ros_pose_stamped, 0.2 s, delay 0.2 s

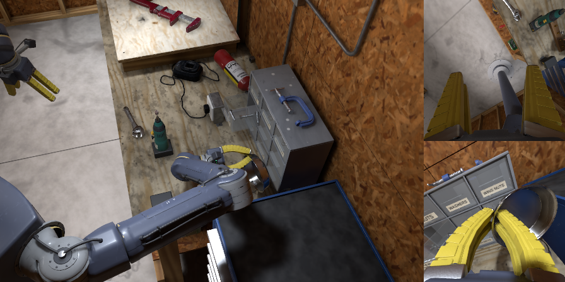R 709 -372 190, 68 -73 1, -64 -60 -48, 2. L 402 260 438, 17 0 -98, 30 -95 5, 110. Camera -54 -659 1313, 53 31 -79, 51 -86 1
right_pose: {position: {x: 0.7087, y: -0.3725, z: 0.1896}, orientation: {x: 0.555, y: -0.430, z: 0.703, w: 0.113}}
right_gripper: {position: 0.0021}
left_pose: {position: {x: 0.4020, y: 0.2603, z: 0.4375}, orientation: {x: 0.984, y: 0.155, z: 0.087, w: 0.013}}
left_gripper: {position: 0.1101}

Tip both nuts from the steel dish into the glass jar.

right_pose: {position: {x: 0.7031, y: -0.3693, z: 0.1908}, orientation: {x: 0.536, y: -0.397, z: 0.739, w: 0.096}}
right_gripper: {position: 0.0000}
left_pose: {position: {x: 0.4020, y: 0.2602, z: 0.4376}, orientation: {x: 0.984, y: 0.155, z: 0.087, w: 0.012}}
